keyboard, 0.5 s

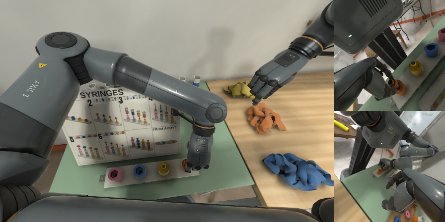R 299 286 279, 1 100 0, -93 0 -38, 18, tips 17 23 124, 26 70 125, 6 44 74, -13 40 66. L 82 456 127, -2 100 -1, 12 1 99, 9, tips 18 -29 123, 25 -63 124, 6 -45 64, -14 -43 57. Base. Camera 536, 0 79 62, 100 0 0

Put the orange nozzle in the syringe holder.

L> f19 w1 x9 thumb -1 4 1 index 0 -2 2
